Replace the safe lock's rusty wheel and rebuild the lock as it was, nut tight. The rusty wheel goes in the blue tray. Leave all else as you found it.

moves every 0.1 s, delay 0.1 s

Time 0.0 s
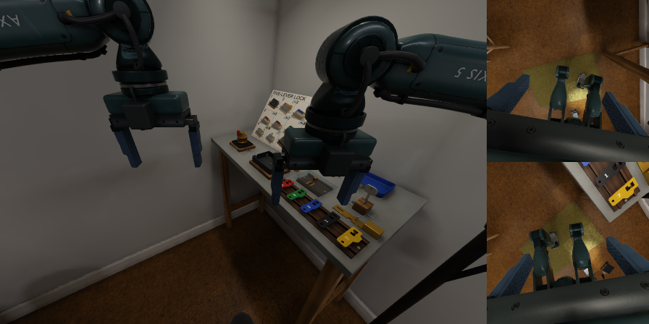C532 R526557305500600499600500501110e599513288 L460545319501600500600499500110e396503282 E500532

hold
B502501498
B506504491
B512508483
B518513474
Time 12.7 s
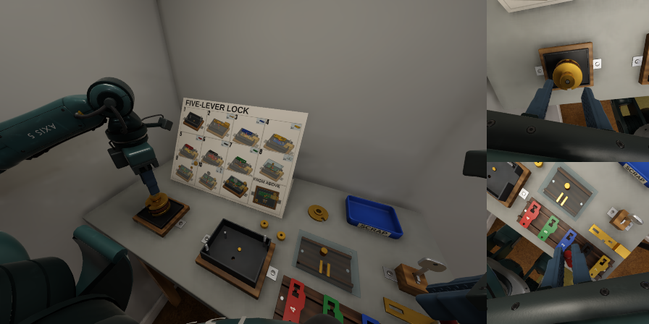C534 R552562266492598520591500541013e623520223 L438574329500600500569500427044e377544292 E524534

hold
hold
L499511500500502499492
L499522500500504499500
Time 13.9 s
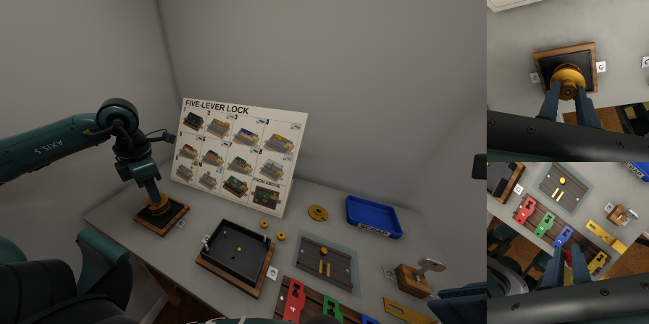C534 R553562266492598518592500540013e623520222 L438583329501600500566499425023e376546289 E524534

L500502500499464500500
L500502500499454500500
Re500500500 L500502500499448500500e500503501
L500502500499447500500
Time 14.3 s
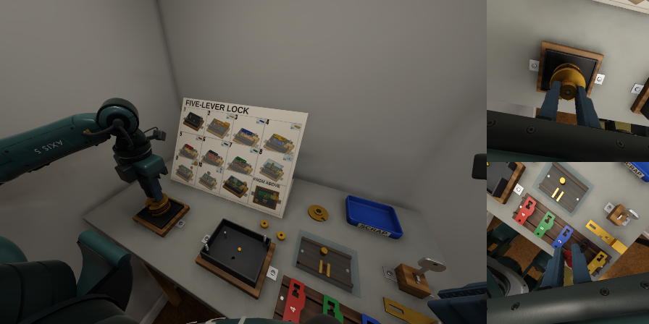C534 R553562266492598518592500540013e623520222 L438583329501600500593499463023e376546289 E524534

L500502500499446500500
L500502500499446500500
L500502500499446500500
L500502500499447500500
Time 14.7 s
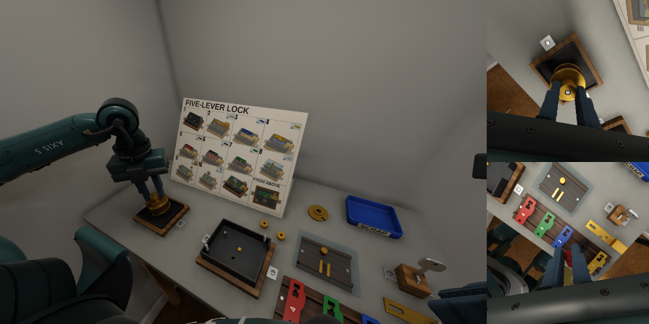C534 R553562266492598518592500540013e623520222 L438583329501600500592499540023e376547290 E524534

L500502500499446500500
L500502500499446500500
L500502500499446500500
L500502500499446500500
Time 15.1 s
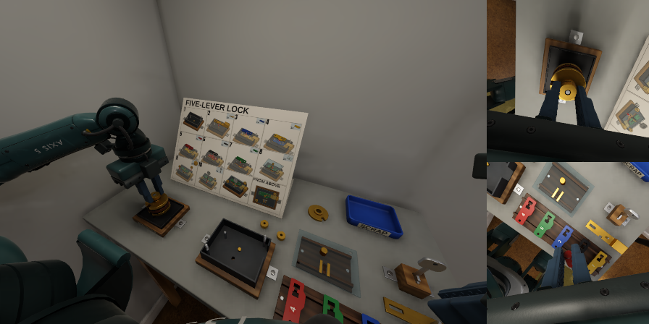C534 R553562266492598518592500540013e623520222 L438583329501600500537500593023e376546290 E524534

L500502500499446500500
Re500500500 L500502500499447500500e501503501
L500502500499447500500
L500502501499446500500
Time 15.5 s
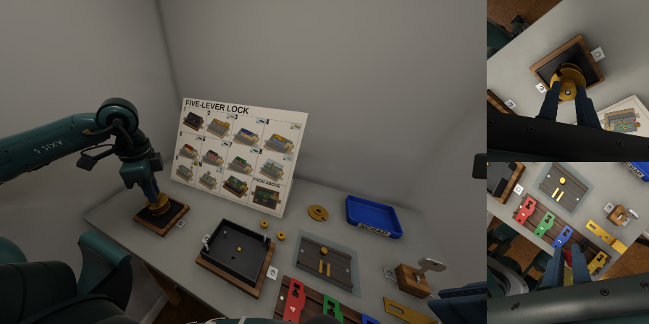C534 R553562266492598518592500540013e623520222 L438583329501600500460501592023e376546290 E524534

L500502501499446500500
L500502501499446500500
L500502501500446500500
L500502501500446500500
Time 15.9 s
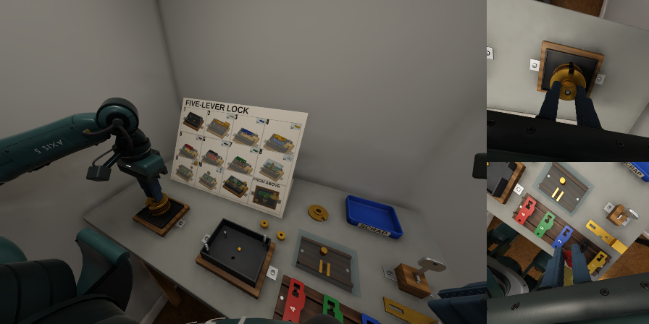C534 R553562266492598518592500540013e623520222 L438583329501600499407501536023e376546290 E524534

L500502501499446500500
L500502501499446500500
L500502501500446500500
L500502501500446500500
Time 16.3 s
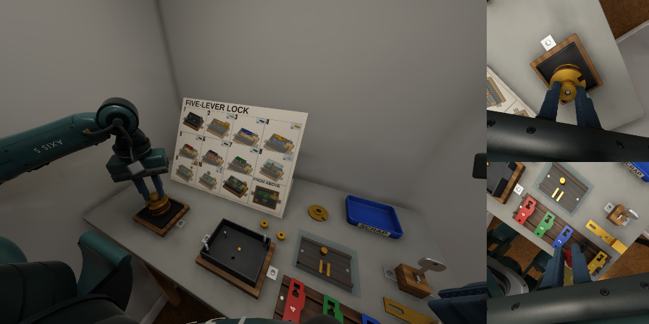C534 R553562266492598518592500540013e623520222 L438583329501600499409501459023e376546290 E524534

Re500500500 L500502501499446500500e501503501
L500502501499447500500
L500502501499449500500
L500502500499452500500
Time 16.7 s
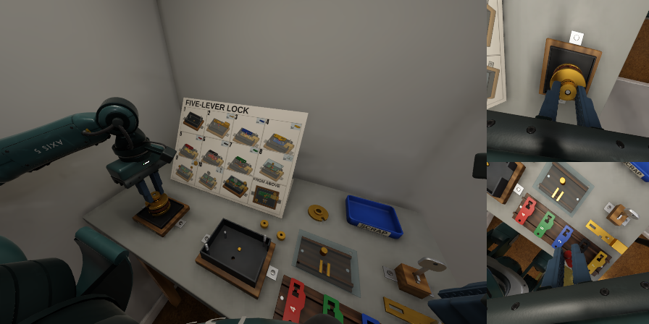C534 R553562266492598518592500540013e623520222 L438583329501600500464500407023e376547290 E524534

L500502500499461500500
L500502500499473500510
L500502500499486500500
L500501501500495500500
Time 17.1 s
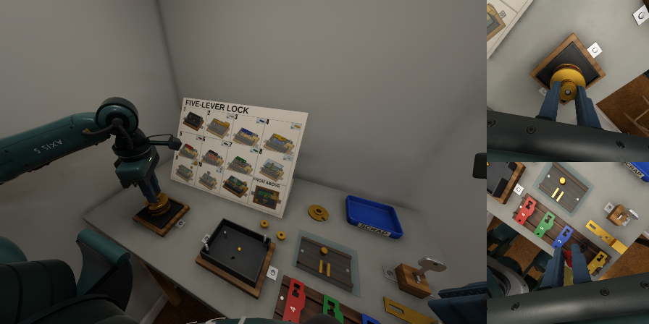C534 R553562266492598518592500540013e623520222 L438583328501600499520499402027e376546290 E524534

hold
L500499500500501500500
L500500500500510500500
L500500500500522500500
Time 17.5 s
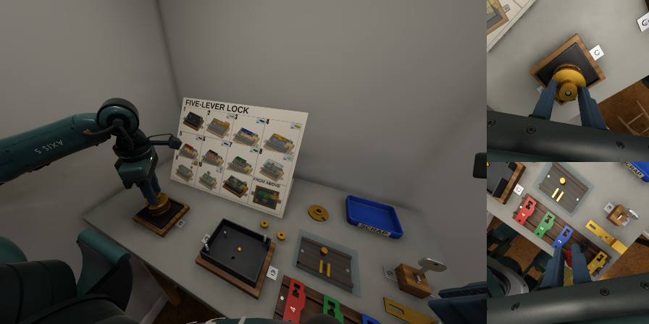C534 R553562266492598518592500540013e623520222 L438583329501600499524499403033e376546289 E524534

L500500500500535500500
L500500500500545500500
L500500500500550500500
L500500500500552500500
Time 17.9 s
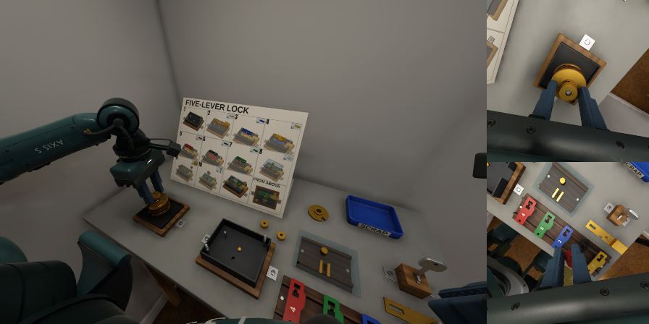C534 R553562266492598518592500540013e623520222 L438583329501600499476499403033e376546290 E524534

L500500500500553500500
L500500500501553499500
Re500500501 L500500500501553499500e500504499
L500500499500553500500
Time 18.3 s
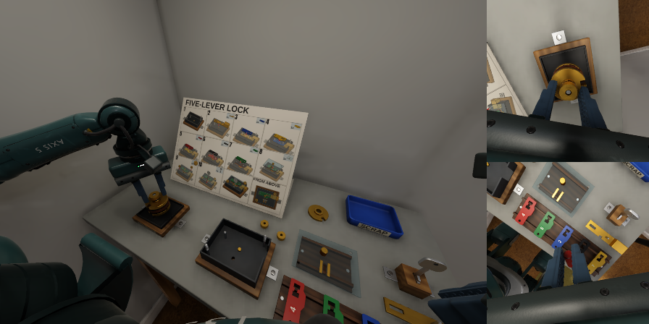C534 R553562266492598518592500540013e623520222 L438583329501600499415501448033e376546289 E524534

L500500500500553500500
L500501500500553500500
L500500500501553499500
L500500500501553500500
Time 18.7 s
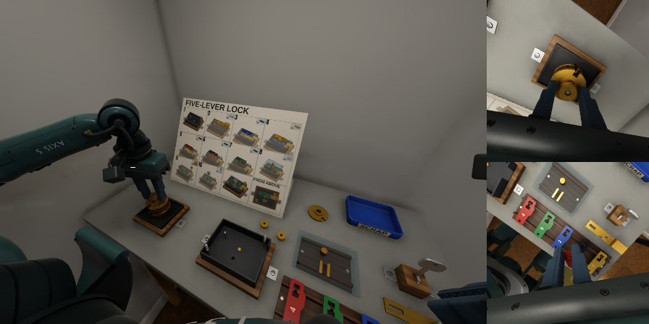C534 R553562266492598518592500540013e623520222 L438584328501600499403501524033e376546290 E524534

L500500500500552500500
L500500500500552500500
L500500500500553500500
L500500500500553500500
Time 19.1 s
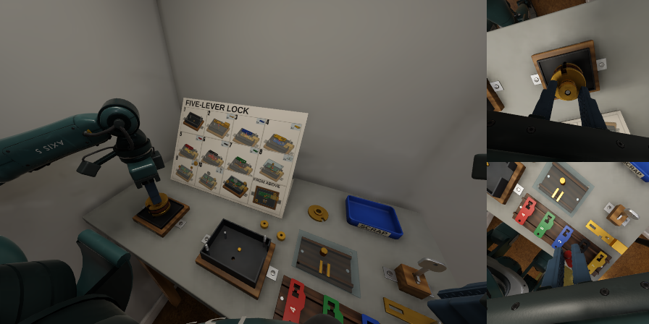C534 R553562266492598518592500540013e623520222 L438584328501600499448501586033e376546290 E524534

L500500500500553499500e501503500
L500500500500553499500
L500500500500553500500
L500500500501553500500
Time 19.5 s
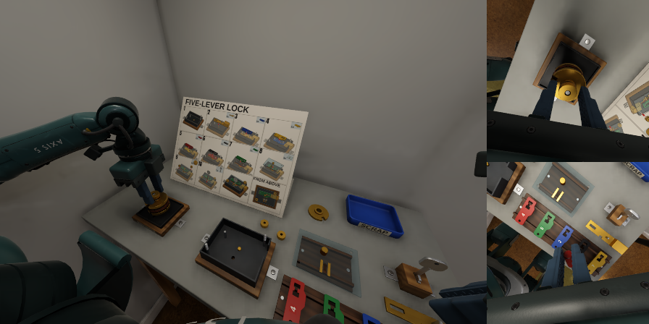C534 R553561266492598518592500540013e623520222 L438583328501600499525501597033e376546290 E524534

L500500500500553500500
R500500500 L500500500500553500500
L500500500500553500500
L500500500500553499500
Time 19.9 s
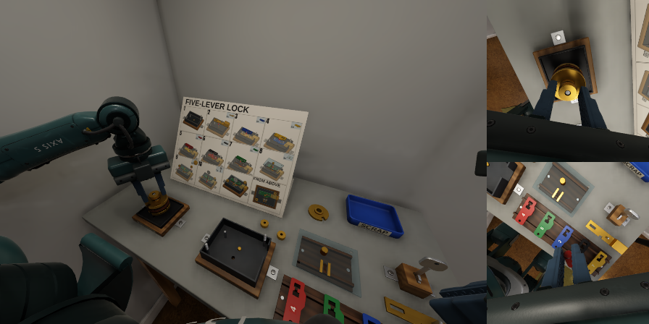C534 R553561266492598518592500540013e623520222 L438583328501600499586500551033e376545290 E524534

L500500500500553499500
L500500500500552500500
L500500500501551500500
Re501500500 L500500500501547500500e500504500
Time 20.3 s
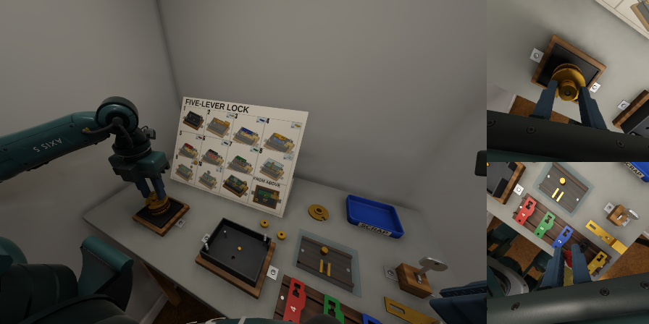C534 R553561266492598518592500540013e623520222 L438583328501600499597499475033e376545290 E524534

L500500500500537500500
L500500500500528500500
L500501500500515500500
hold
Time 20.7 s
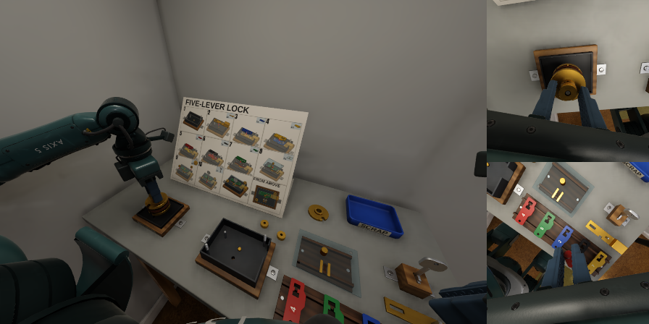C534 R553562266492598518592500540013e623520222 L438583328501600499568499427033e376546290 E524534

hold
L500500500500499500467
hold
hold
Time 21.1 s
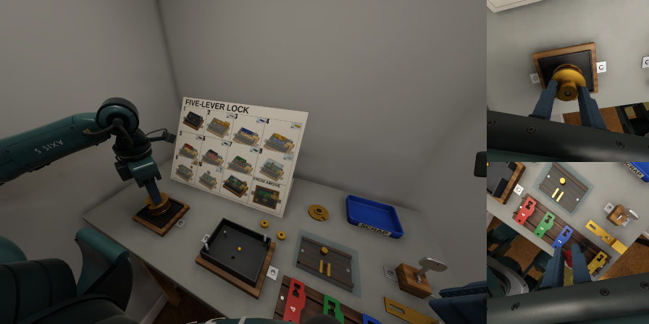C534 R553562266492598518592500540013e623520222 L438583329501600499565499424030e376546290 E524534

hold
L500500500500499500500
L500500500500490500500
L500500500500478500500
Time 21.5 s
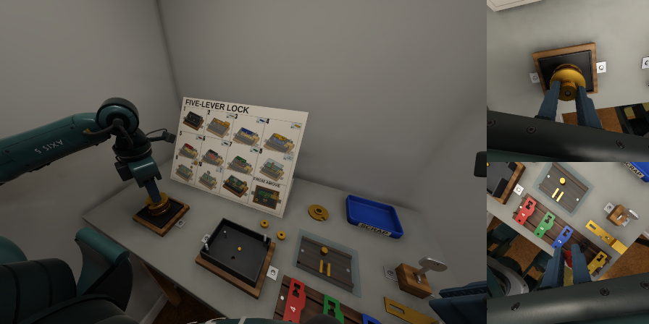C534 R553562266492598518592500540013e623520222 L438583328501600499567499426024e376546290 E524534

L500500500500465500500
L500500500499455500500
L500500500499450500500
L500500500500448500500
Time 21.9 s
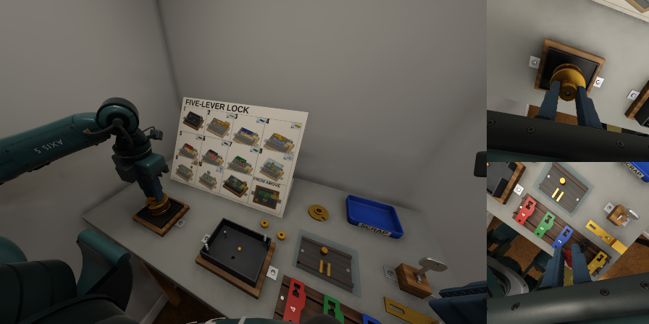C534 R553562266492598518592500540013e623520222 L438583329501600499596499473024e376546290 E524534

L500500500500447500500
L500500500499447500500
L500500500499447500500
L500500500500447500500
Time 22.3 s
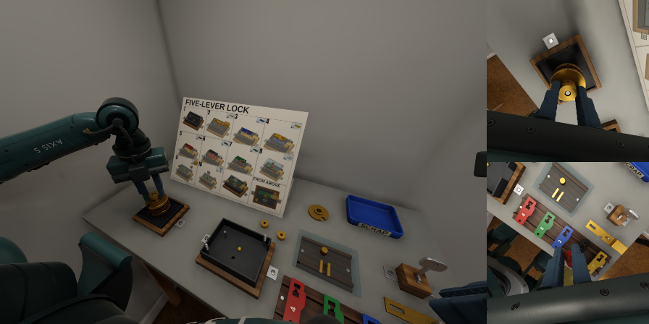C534 R553562266492598518592500540013e623520222 L438583328501600499587499549024e376546289 E524534

L500500500500447500500
L500500500500447500500
Re501500500 L500500500499447500500e501503502
L500500500499447500500
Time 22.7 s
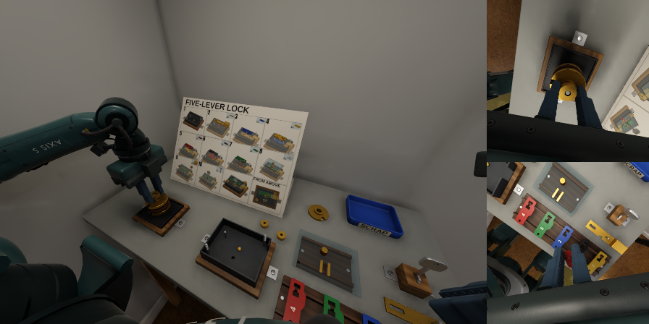C534 R553562266492598518592500540013e623520223 L438583328501600500527500596024e376546289 E524534

L500500500499446501500
L500500500499446501500
L500500501500447500500
L500500501500447500500
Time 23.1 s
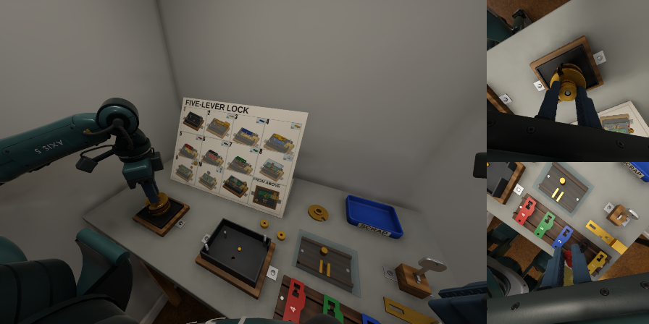C534 R553562266492598518592500540013e624521223 L438583328501600499450501587024e376546290 E524534

L500500501500447500500
L500500501500447500500
L500500501500447500500
L500500501499447500500
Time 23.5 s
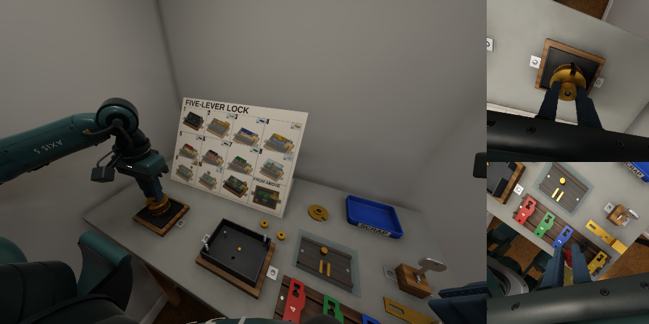C534 R553562266492598518592500540013e623521223 L438583328501600500403501526024e376546289 E524534

L500500501499447500500
L500500501500447500500
Re500500501 L500500501500447500500e500503501
Re500497498 L500500501500447501500
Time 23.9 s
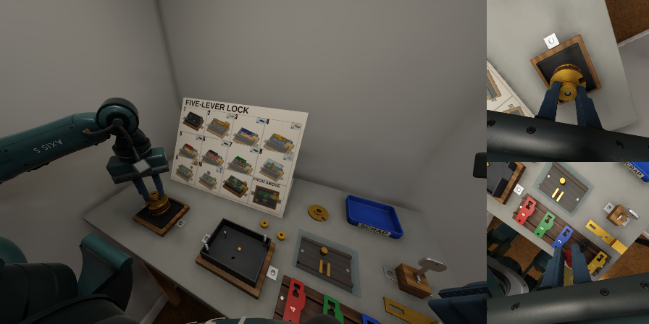C534 R553562266492598518592500540013e624521223 L438583328501600499414501450024e376546289 E524534

L500500501500447501500
L500500500500448500500
L500500500500449500500
L500500500500452500500
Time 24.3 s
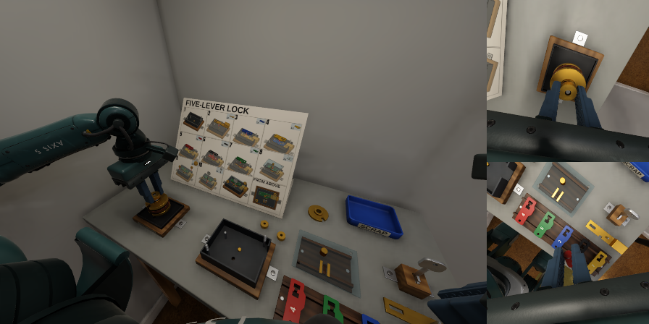C534 R553562266492598518591500540013e623520222 L438584328501600500474500403023e376547289 E524534

L500500500500462500500
L500500500500474500510
L500500501500487500500
L500500501500496500500
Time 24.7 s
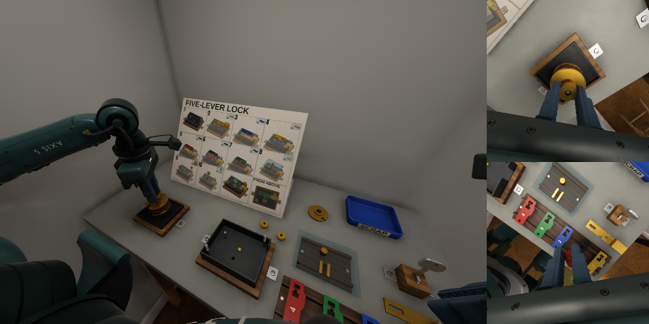C534 R553562266492598518592500540013e623520222 L438584328501600500523500403027e376546289 E524534

hold
L500500499499502500500
L500500499500511500500
L500500500500522500500
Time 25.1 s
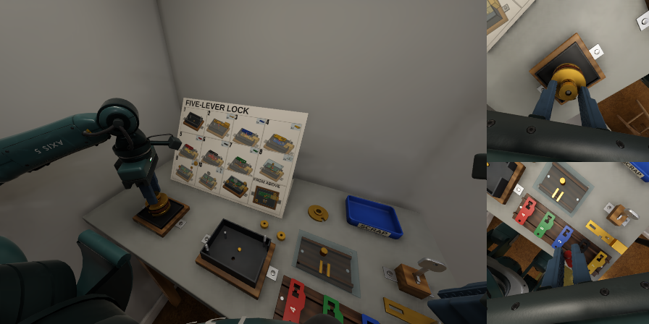C534 R553562266492598518592500540013e623520222 L438584328501600499522499402033e376546289 E524534

L500500500500535500500
L500500500500545500500
L500500500500550500500e500502500
L500500500500552499500
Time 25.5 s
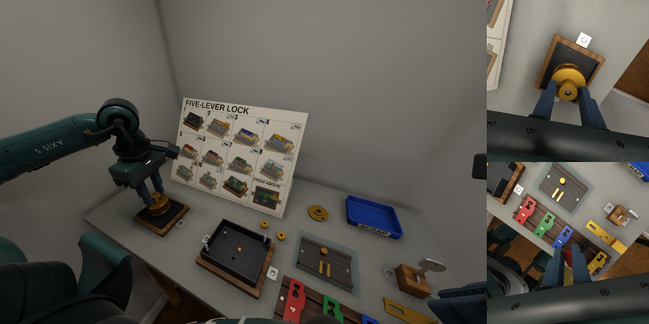C534 R553562266492598518592500540013e623520222 L438584328501600499467499406033e376546289 E524534

L500499500500552499500
L500499500501553500500
L500500500501553500500
L501501500500553500500
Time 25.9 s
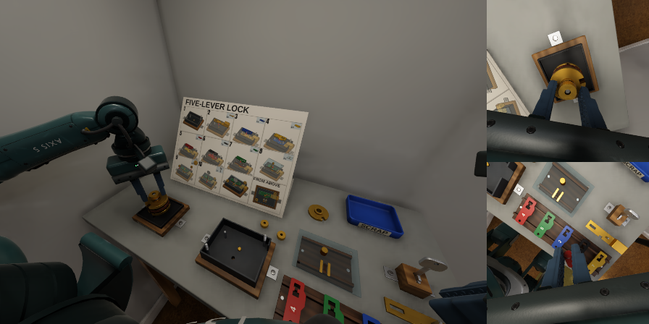C534 R553562266492598518592500540013e623520222 L438583328501600499410501457033e376546289 E524534

L500500500500553500500
L500500500500553500500
L500500500500553499500
Re501500500 L500500500500553499500e500504500
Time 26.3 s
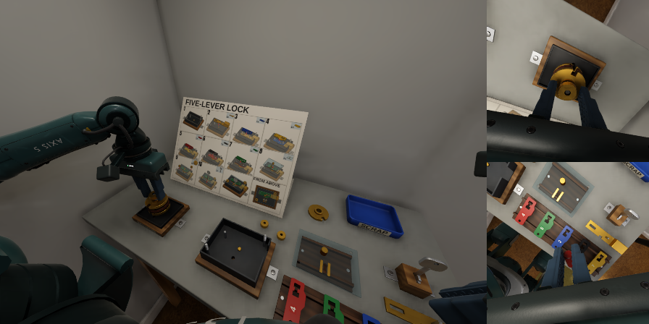C534 R553562266492598518592500540013e623520222 L438583328501600499406501534033e376545290 E524534

L500500500501552500500
L500500501501554500500
L500501500500554500500
L500500500500553499500
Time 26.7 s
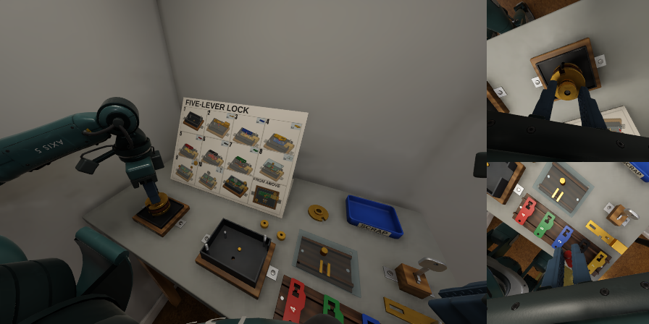C534 R553562266492598518592500540013e623520222 L438583329501600499457501590033e376546290 E524534

L500499500500553499500
L500500500500553500500
L500500500501553500500
L500500500501553500500
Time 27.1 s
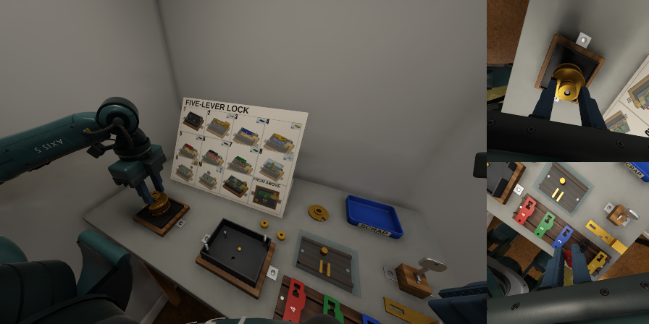C534 R553562266492598518592500540013e623520222 L438583329501600499534500594033e376546290 E524534

L500500500500553500500
L500500500500553500500
L500500500500553500500
Re501500500 L500500500500553500500e500503501
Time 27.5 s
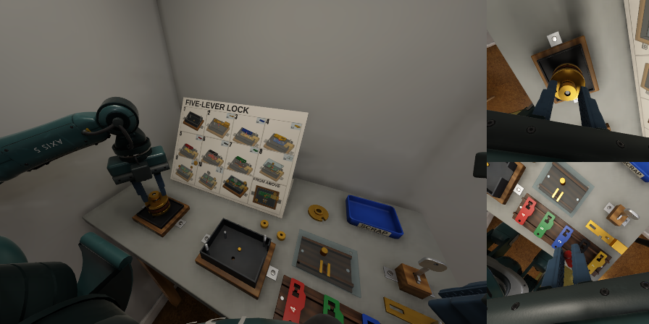C534 R553562266492598518592500540013e623520222 L438583329501600500591499542033e376546289 E524534

L500500500500553500500
L500500500500553499500
L500501499500551500500
L500500500501547500500
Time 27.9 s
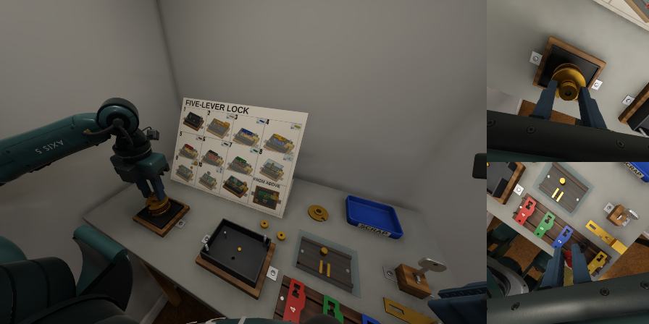C534 R553562266492598518592500540013e623520222 L438583328501600499594499466033e376547290 E524534

L500500500500537500500
L500500500500526500500
L500500500500514500500
hold
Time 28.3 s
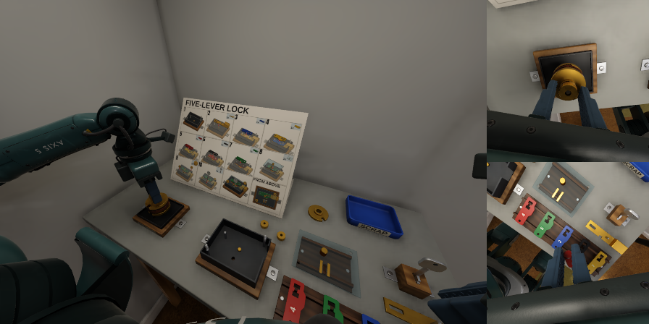C534 R553562266492598518592500540013e623520222 L438583328501600499566499425033e376546290 E524534

hold
L500500500500500500467
hold
hold
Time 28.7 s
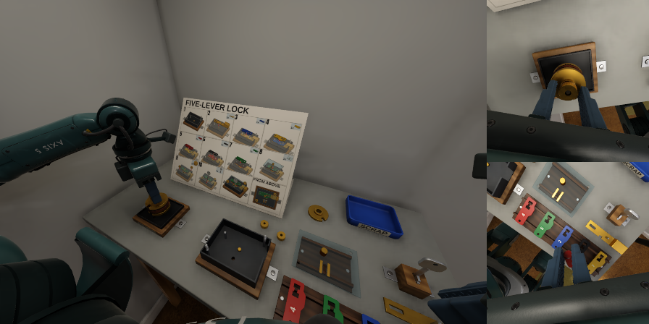C534 R553562266492598518592500540013e623520222 L438583328501600499565499424029e376546290 E524534

hold
L500500500500498500500
L500500500500489500500
L500500500500478500500
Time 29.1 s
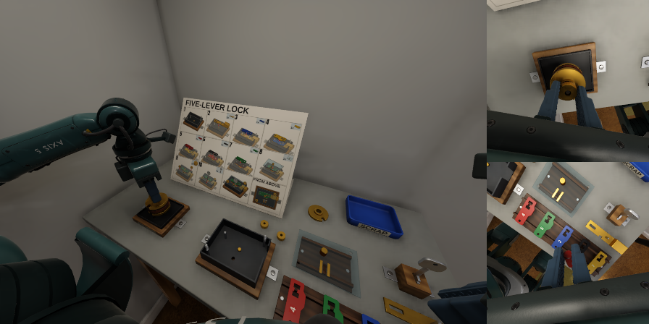C534 R553562266492598518592500540013e623520222 L438583328501600499567499426025e376546290 E524534

L500500500500465500500
L500500500500455500500
L500500500500450500500
L500500500499448500500
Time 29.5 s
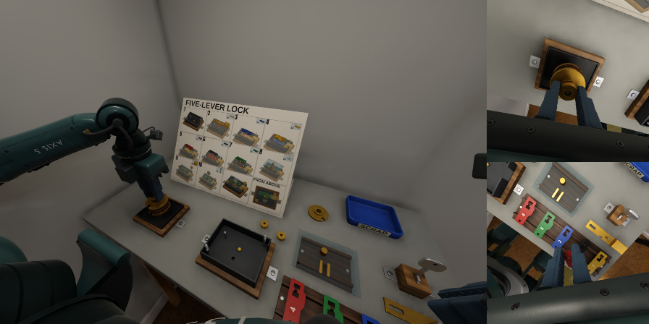C534 R553562266492598518592500540013e623520222 L438583328501600500596499473025e376546289 E524534

Re500500500 L500500500499447500500e501503501
L500500500500447500500
L500500500500447500500
L500500500499447500500
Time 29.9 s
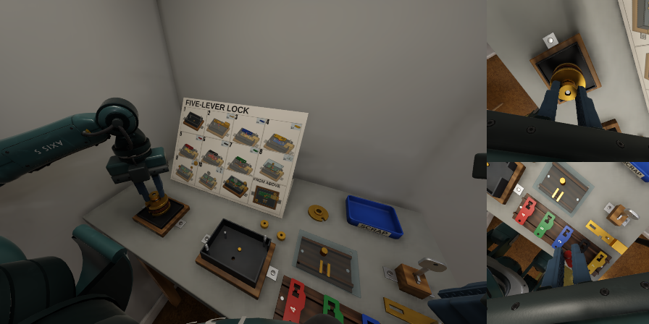C534 R553562266492598518592500540013e624520222 L438583328501600500587499549025e376547289 E524534

L500500500499447500500
L500500500499447501500
L500500500500447501500
L500500500500447501500
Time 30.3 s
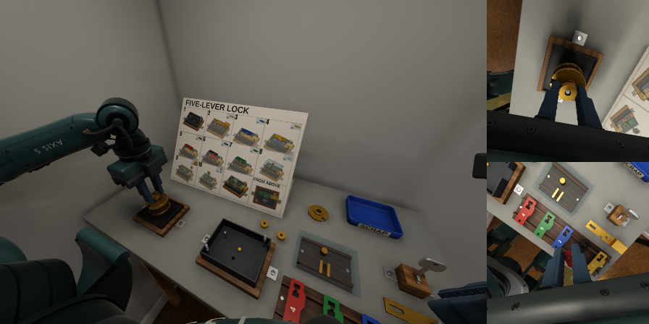C534 R553562266492598518592500540013e623520222 L438583328501600499526500596025e376546289 E524534

L500500500499447500500
L500500500499447500500
L500500500499447500500
L500500500499447500500
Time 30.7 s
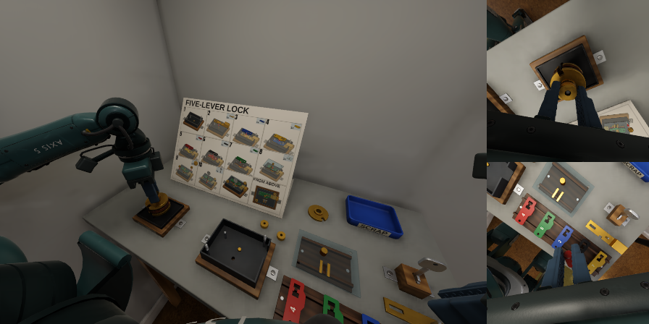C534 R553562266492598518592500540013e623520222 L438583328501600499450501587025e376546289 E524534

Re500500500 L500500500499447500500e501503501
L500500500499447500500
L500500500500447500500
L500500500500447500500
